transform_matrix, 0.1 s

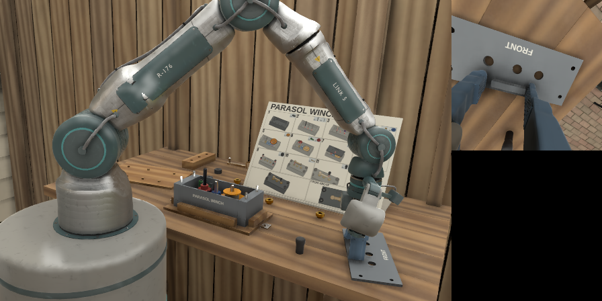R 431 -402 19, -5 -3 -100, -83 -55 5, 70. Base. Camera -350 -740 465, 70 67 -27, 70 -72 4
matrix: 0.550 -0.834 -0.046 0.431 -0.835 -0.550 -0.026 -0.402 -0.004 0.053 -0.999 0.019; gripper: 0.070
base: 0.000 0.000 0.000

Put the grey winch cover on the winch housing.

matrix: 0.547 -0.836 -0.038 0.431 -0.837 -0.546 -0.033 -0.402 0.007 0.050 -0.999 0.018
